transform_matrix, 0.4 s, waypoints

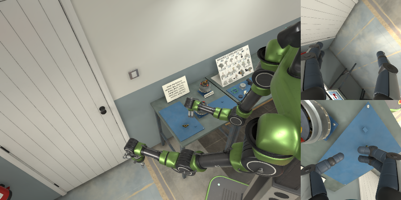R 498 -373 934, -2 -4 -100, -19 98 -4, 30, tips 0 -24 129, 12 23 131, -12 23 131. L 727 221 1018, 48 0 -88, -88 0 -48, 126, tips 0 75 145, 12 -74 147, -12 -74 147. Base. Camera 211 614 2184, 40 -58 -71, -89 -43 -15
right matrix: -0.982 -0.187 -0.021 0.498 -0.186 0.982 -0.043 -0.373 0.029 -0.038 -0.999 0.934; gripper: 0.030; thumb: 0.000 -0.024 0.129; index: 0.012 0.023 0.131; middle: -0.012 0.023 0.131
left matrix: 0.001 -0.879 0.478 0.727 -1.000 0.000 0.002 0.221 -0.001 -0.478 -0.879 1.018; gripper: 0.126; thumb: 0.000 0.075 0.145; index: 0.012 -0.074 0.147; middle: -0.012 -0.074 0.147
base: 0.000 0.000 0.000

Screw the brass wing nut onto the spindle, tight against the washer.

right matrix: -0.893 -0.449 0.006 0.529 -0.449 0.893 -0.017 -0.301 0.002 -0.017 -1.000 0.865; gripper: 0.029; thumb: 0.000 -0.023 0.129; middle: -0.012 0.023 0.130
left matrix: 0.001 -0.878 0.479 0.727 -1.000 0.000 0.002 0.221 -0.002 -0.479 -0.878 1.018
